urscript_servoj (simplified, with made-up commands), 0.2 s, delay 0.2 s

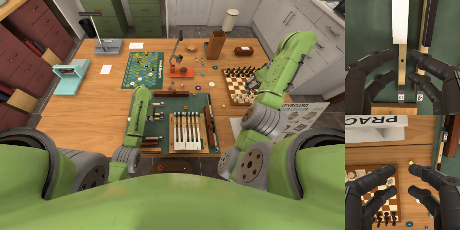R joints 30 11 87 16 116 152 -3, 504 -441 1063, 0 0 -100, 1 100 0, 17, tips 18 -17 146, 18 17 147, -18 16 147, -18 -16 147. L joints -7 -21 58 68 48 -132 -125, 449 151 845, 0 0 -100, 100 0 0, 17, tips 18 16 147, 18 -17 147, -18 -16 147, -18 16 146. Torso joints 742. Base. Head 0 63. Camera 96 -1 1569, 45 0 -89, 0 -100 0
right: servoj([0.5222, 0.1935, 1.5169, 0.2851, 2.0325, 2.6551, -0.0499])
right: rq_move(220)
right: set_thumb([0.018, -0.017, 0.146])
right: set_index([0.018, 0.017, 0.147])
right: set_middle([-0.018, 0.016, 0.147])
right: set_ring([-0.018, -0.016, 0.147])
left: servoj([-0.1244, -0.3749, 1.0044, 1.1891, 0.8380, -2.2966, -2.1765])
left: rq_move(221)
left: set_thumb([0.018, 0.016, 0.147])
left: set_index([0.018, -0.017, 0.147])
left: set_middle([-0.018, -0.016, 0.147])
left: set_ring([-0.018, 0.016, 0.146])
set_torso([0.742])
set_base([0.000, 0.000, 0.0000])
set_head([-0.0004, 1.1012])

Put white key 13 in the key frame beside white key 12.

right: set_index([0.018, 0.016, 0.147])
left: servoj([-0.1235, -0.3505, 0.9237, 1.1888, 0.7737, -2.1976, -2.2403])
left: set_thumb([0.018, 0.015, 0.147])
left: set_index([0.018, -0.016, 0.146])
set_base([0.000, 0.000, 0.0002])
set_head([-0.0001, 1.0983])
